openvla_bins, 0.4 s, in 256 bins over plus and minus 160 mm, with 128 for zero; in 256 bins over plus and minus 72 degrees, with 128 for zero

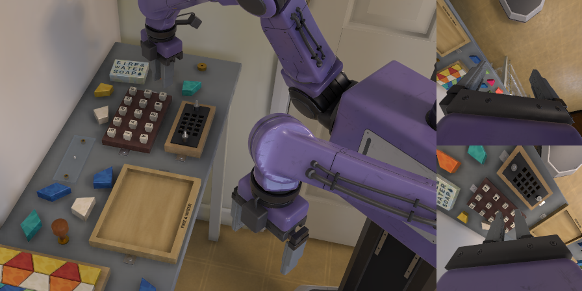R -134 -162 1299, -5 70 71, 69 54 -49, 25. L 70 148 833, -5 70 71, 68 55 -49, 94. Camera 973, 5 -70 -71

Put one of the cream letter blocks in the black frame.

100 145 151 130 105 105 68 128 128 128 128 128 128 255
